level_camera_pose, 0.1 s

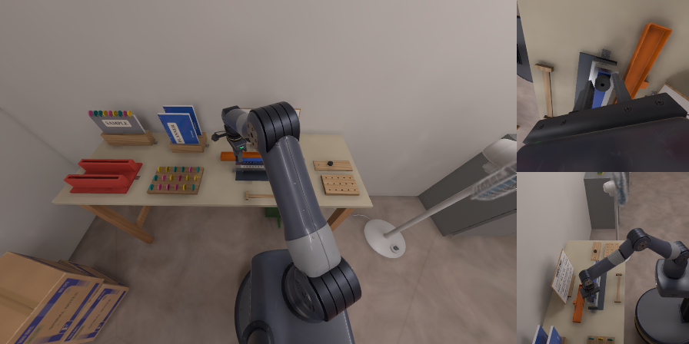R -97 612 572, 0 100 0, -50 1 86, 36. Base. Head 0 52. Camera 723, 0 79 62, 100 0 0
R476653393500600500450501586036 B500500500 E500500

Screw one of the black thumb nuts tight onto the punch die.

R476653393500600499417500556036 E499500
